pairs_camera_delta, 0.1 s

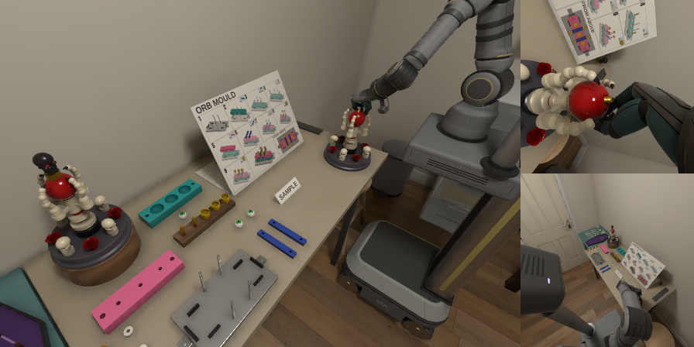R 357 -216 934, 29 47 83, -77 -40 49, 2, tips 13 27 104, 14 47 106, 5 37 55. Base. Camera 1400, 0 -77 -64

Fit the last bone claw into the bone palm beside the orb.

position x=+0 y=+0 z=+0 grip=+2 thumb thumb_x=+0 thumb_y=-2 thumb_z=+0 index index_x=+0 index_y=+2 index_z=+0 middle middle_x=+0 middle_y=+0 middle_z=+0 | base forward=+0 left=+0 turn_left=+0.0
